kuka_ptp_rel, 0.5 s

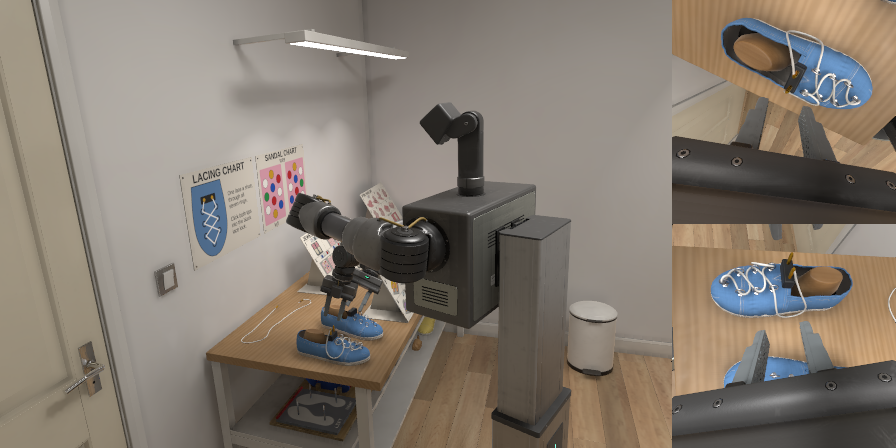R joints 72 35 -92 93 -42 6 24, 545 -86 140, 6 67 -74, 86 35 38, 36. L joints 97 -7 -119 88 -73 -3 -58, 528 40 161, 22 20 -96, -86 -43 -28, 36. Torso joints 847. Base. Camera -529 1066 852, 68 -69 -25, -72 -69 -7

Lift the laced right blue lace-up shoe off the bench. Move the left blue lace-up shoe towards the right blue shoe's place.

R: PTP_REL {A1 15.42, A2 -12.27, A3 -12.22, A4 -6.38, A5 -15.07, A6 3.95, A7 -30.05}
L: PTP_REL {A1 -1.84, A2 2.93, A3 2.98, A4 -1.11, A5 0.41, A6 1.64, A7 44.11}
